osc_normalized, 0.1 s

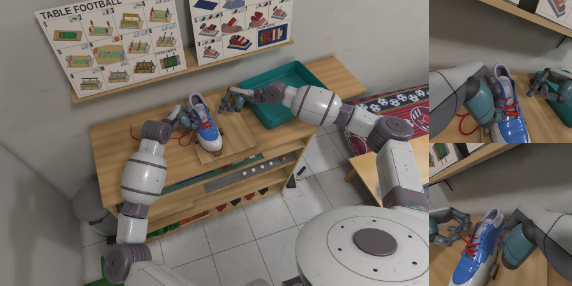R 893 -51 881, -13 75 -64, 98 17 0, 0, tips 30 55 100, 26 60 154, 8 54 93. L 878 79 894, -5 -74 -67, -100 1 7, 4, tips 24 -40 133, 26 -76 135, 9 -54 93. Base. Camera 176 271 1826, 51 -20 -84, -37 -93 0

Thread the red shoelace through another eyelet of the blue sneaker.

[0.000, 0.000, 0.000, 0.000, 0.000, 0.000, 1.00, 0.000, 0.000, 0.000, 0.000, 0.000, 0.000, 0.000, 0.000, 0.000, 0.000, 0.010, -0.001, -0.044, 0.006, -0.014, 0.94, 0.000, 0.000, 0.000, 0.000, 0.000, 0.000, 0.000, 0.000, 0.000, 0.000, 0.000, 0.000]
